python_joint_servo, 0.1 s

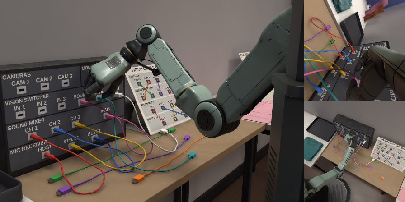R joints -51 33 100 40 -97 -90, 382 579 981, 33 49 -80, -83 56 0, 14, tips 22 33 128, 23 80 130, 8 52 89, -13 48 80. Torso joints 580. Base. Camera -597 243 1205, 96 15 -22, 16 -99 0
arm.servo_j([-0.884, 0.575, 1.740, 0.706, -1.701, -1.565])
arm.gripper.move(0.014)
arm.move_thumb(0.022, 0.033, 0.128)
arm.move_index(0.023, 0.080, 0.130)
arm.move_middle(0.008, 0.052, 0.089)
arm.move_ring(-0.013, 0.048, 0.080)
torso.move(0.580)
base.move(0.000, 0.000, 0.000)

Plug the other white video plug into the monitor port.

arm.servo_j([-0.796, 0.530, 1.821, 0.751, -1.739, -1.569])
arm.gripper.move(0.015)
arm.move_ring(-0.014, 0.049, 0.080)
